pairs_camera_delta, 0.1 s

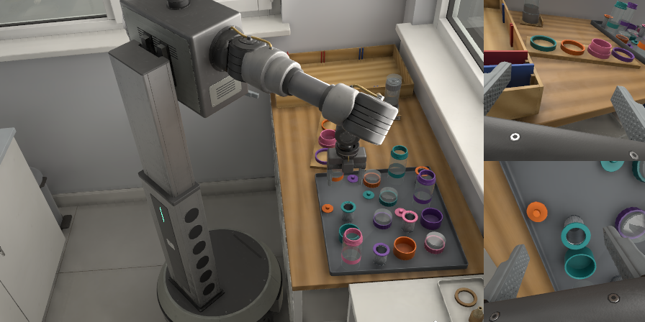R 321 62 1604, 9 73 68, 100 -4 -9, 82. L 80 -299 2078, 90 36 -25, -43 64 -64, 110. Base. Camera 1305, -9 -73 -68

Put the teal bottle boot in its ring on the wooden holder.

R: position x=+3 y=+48 z=-23 rotation rx=+0.5 ry=+4.0 rz=+3.8 | L: position x=+0 y=+0 z=+0 | base forward=+0 left=+0 turn_left=+0.0
